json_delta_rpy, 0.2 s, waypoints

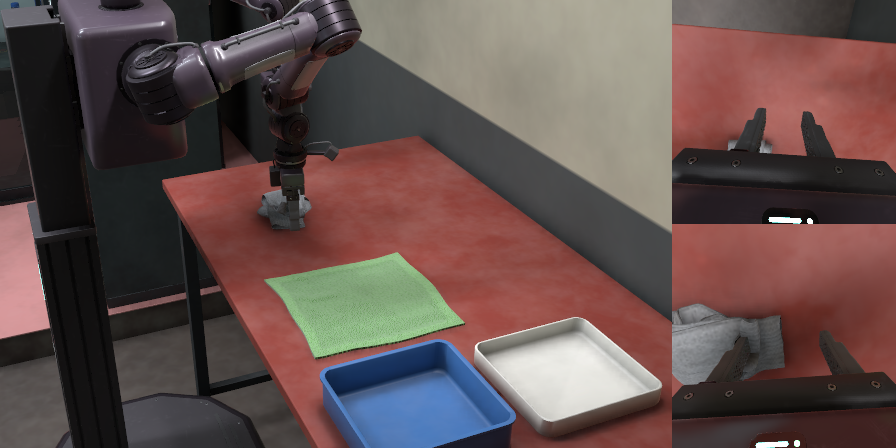R 359 -20 833, 0 0 -100, -26 -97 0, 80. L 451 269 936, 0 -1 -100, 100 0 0, 41. Base. Camera -182 -1650 1693, 32 83 -46, 93 -37 -2

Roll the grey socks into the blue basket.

{"right": {"position": {"x": -6.6, "y": -24.3, "z": 1.5}, "rotation": {"roll": -0.1, "pitch": 0.1, "yaw": 0.0}, "grip": 0.81}, "left": {"position": {"x": 0.0, "y": 0.1, "z": 0.1}}, "base": {"forward": 0.2, "left": 0.0, "turn_left": 0.0}}
